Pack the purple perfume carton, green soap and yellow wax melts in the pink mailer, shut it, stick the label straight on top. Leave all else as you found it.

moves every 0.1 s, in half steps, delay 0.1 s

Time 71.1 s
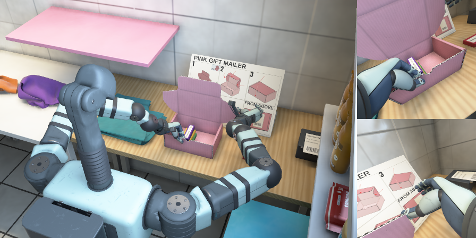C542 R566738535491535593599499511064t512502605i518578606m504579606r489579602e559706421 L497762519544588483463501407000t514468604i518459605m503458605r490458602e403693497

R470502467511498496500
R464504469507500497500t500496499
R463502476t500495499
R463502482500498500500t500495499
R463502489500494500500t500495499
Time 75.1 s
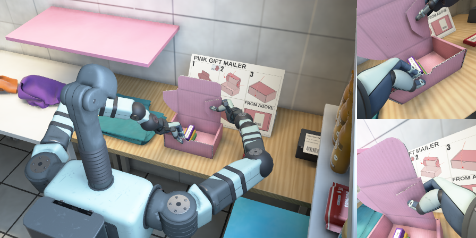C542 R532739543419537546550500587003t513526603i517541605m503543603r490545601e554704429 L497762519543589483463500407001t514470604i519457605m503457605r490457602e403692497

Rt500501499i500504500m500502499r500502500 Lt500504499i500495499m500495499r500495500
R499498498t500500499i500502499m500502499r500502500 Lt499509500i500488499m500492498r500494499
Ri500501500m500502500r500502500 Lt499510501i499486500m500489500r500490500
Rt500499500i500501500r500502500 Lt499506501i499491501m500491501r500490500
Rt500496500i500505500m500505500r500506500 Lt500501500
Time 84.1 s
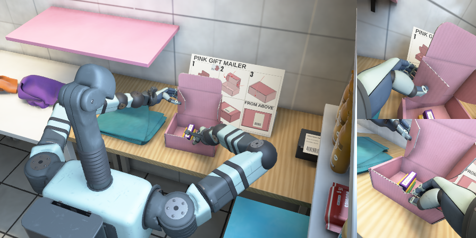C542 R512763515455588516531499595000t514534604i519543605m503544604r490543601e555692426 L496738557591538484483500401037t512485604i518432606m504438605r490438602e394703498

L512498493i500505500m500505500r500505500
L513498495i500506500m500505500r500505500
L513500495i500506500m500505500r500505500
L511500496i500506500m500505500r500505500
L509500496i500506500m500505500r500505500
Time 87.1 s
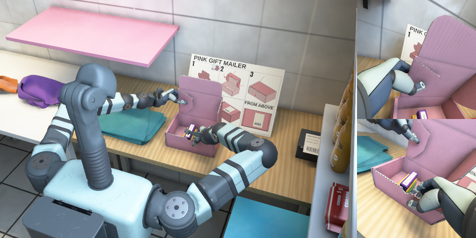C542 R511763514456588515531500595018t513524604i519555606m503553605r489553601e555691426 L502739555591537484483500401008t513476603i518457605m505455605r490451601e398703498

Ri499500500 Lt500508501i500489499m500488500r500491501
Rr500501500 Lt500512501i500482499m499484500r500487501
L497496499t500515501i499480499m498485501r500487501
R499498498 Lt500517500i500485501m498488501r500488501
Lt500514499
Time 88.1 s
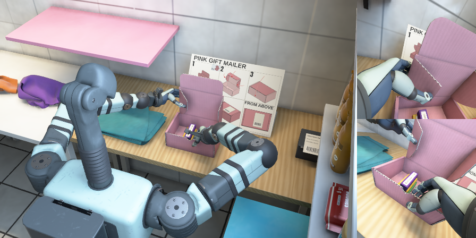C542 R511762514456588515531500595022t513522604i517557605m504557605r489557602e555691426 L502738556591537484483500401056t512501603i518432605m504433605r490431602e397703498

Lt501495501
Lt501494501
Lt500494501
Lt500494500
Lt500495500
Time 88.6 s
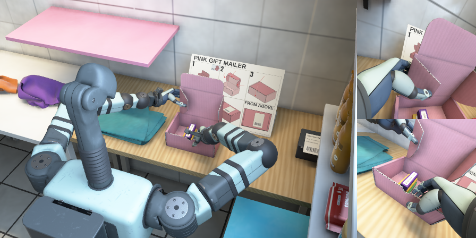C542 R512762514456588515531500595022t513522604i517557605m504557605r489557602e555691426 L502738556591537484483500401051t513496605i518432605m504433605r490432602e397703498

Lt500496500
Lt500497500
R499472498 L500500500502504499500
R497432499t500499500i500501500m500501500r500501500e500472489 L501500502502510499500
R499428498503494492500 L480500504500502500500
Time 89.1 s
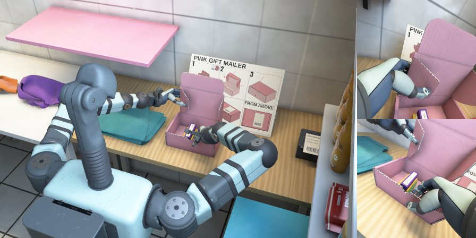C542 R512762514456588514531500595022t513522604i517557605m504557605r489557602e555689426 L502738556591537484483500401047t513492605i518432605m504433605r490432602e398703498

R501460497509488479500 L451498507500480500500t499499500
R504484499512482471500 L432498512500466500500
R507492501514480471500 L428498520500464500500t500502500i500499500m500498500r500499500
R509494501514482471500 L453496534507466501500t500506500i500495500m500495500r500495500e482502498
R509496501514482471500 L488492546516470507500t500507500i500494500m500494500e522506502
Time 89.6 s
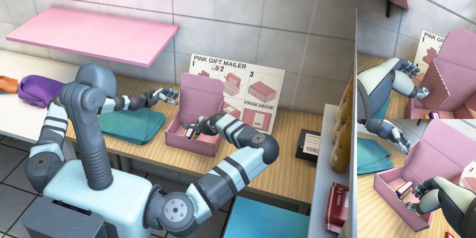C542 R513750515471594518518487598024t513521604i517558605m504558605r489558602e554683424 L489738560593537500500500400046t512491605i518432605m504432605r490431602e387701498

R512498502514482471500 L510478552522472511500t500505500r500496500e546500503
R512498502514482471500 L519456548524474512500t500501500
R511496500514480471500 L524436540527474513500t500499500
R508498499514480471500 L530422531527474515500t500498500
R511496500514482471500 L539410521525476514500t500498500
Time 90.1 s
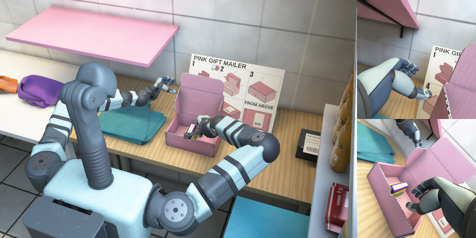C542 R517750516494596527495472596024t513521604i517558605m504558605r489558602e554681423 L491730574585542532525521406058t512497605i518427605m504427605r490427602e398699498

R511498500514482471500 L545406510525480514500
R509498501514482471500 L552408495524484516500
R509498501514482471500 L561410480523488519500
R509496501515480473500 L567426463523492521500
R509498501515480473500 L573446445524496523500
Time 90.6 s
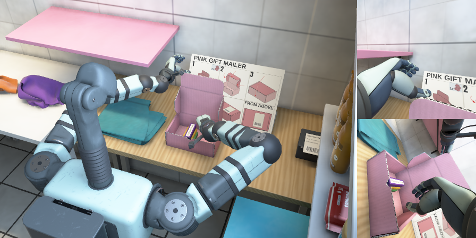C542 R521749517515590540469465589024t513521604i517558605m504558605r489558602e555681421 L504705576571543555535546419056t513495605i518427605m504426605r490426602e417689494

R509498501514482471500e505510496 L571470435522498523500
R509498501514482471500e507514495 L564494434520498524500
R510498503514480471500 L543504451514500518500
R510498503514480471500 L515502479507500508500
R508498503516482470500
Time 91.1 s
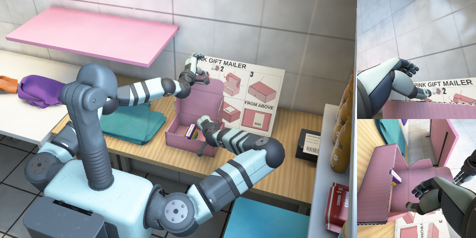C542 R524748518529578556444466576024t513521604i517558605m504558605r489558602e557683419 L522699562560546565525567430056t513495605i518427605m504426605r490426602e433685485

R508498503516482470500
R512496502513480469500
R513496499514480471500
R513496499514482471500
R512498502514482471500
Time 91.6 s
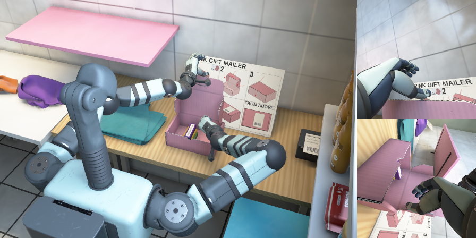C542 R528747520537559572423476560024t513521604i517558605m504558605r489558602e558685418 L522699562560545566524568431056t513495605i518427605m504426605r490426602e434685485

R512496504514480471500
R512496502514480471500
R513496499514482471500 L497498497
R511494496514482471500
R507494495511486478500
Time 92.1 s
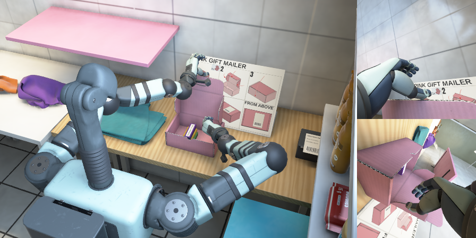C542 R532746521537539585410493543024t513521604i517558605m504558605r489558602e558686418 L522699562560545566524568431056t513495605i518427605m504426605r490426602e434685485

hold
R497498499501498497500
hold
hold
hold
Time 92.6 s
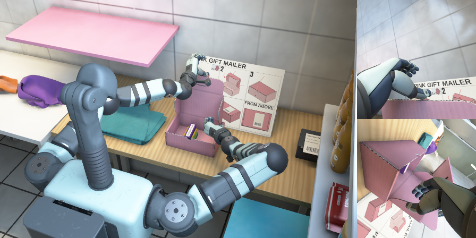C542 R533745520534531589407500536024t513521604i517558605m504558605r489558602e559686417 L522699561560545566524568431056t513495605i518427605m504426605r490426602e434685485

hold
R495498498
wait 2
R499498503r500499500
R506498515500502500500t500503500i500496500m500497500r500496500
R513500527t500504500i500495500m500496500r500495500 L497498497500502500500
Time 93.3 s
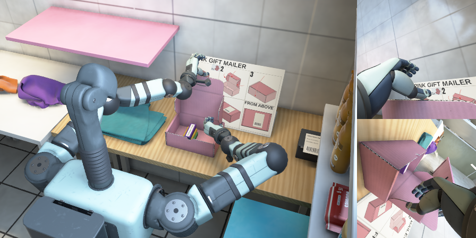C542 R533745521535531589407500536024t513521604i517558605m504558605r489558602e559686417 L522699561560545566524568431056t513495605i518427605m504426605r490426602e434685485

R515500533500504500500i500495500m500496500r500495500
R514500531t500504500i500495500m500496500r500494500e493516520 L497498497500502500500
R507498519i500495500m500496500r500494500 L497498497
Rt500503500i500495500m500496500r500494500 L497498497500502500500
R497496499t500503500i500494500m500496500r500494500
